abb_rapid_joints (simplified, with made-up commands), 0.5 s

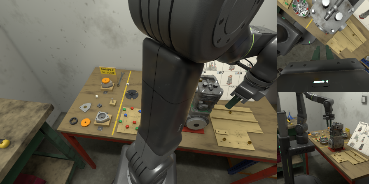R joints 46 10 94 6 76 85, 278 -288 1123, 8 7 -99, 74 -68 0, 18. Torso joints 474. Base. Head 9 46. Camera -91 12 1517, 69 11 -72, 15 -99 0
MoveAbsJ [46.2,9.8,94.1,6.2,76.4,85.0], v10, fine, tool0;
g_MoveTo 18.4;
Set_torso [474.3];
Set_base [0.0,0.0,0.0];
Set_head [8.7,45.8];

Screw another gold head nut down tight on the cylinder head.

MoveAbsJ [52.1,26.4,93.8,7.9,66.3,45.7], v300, fine, tool0;
Set_head [8.5,45.7];
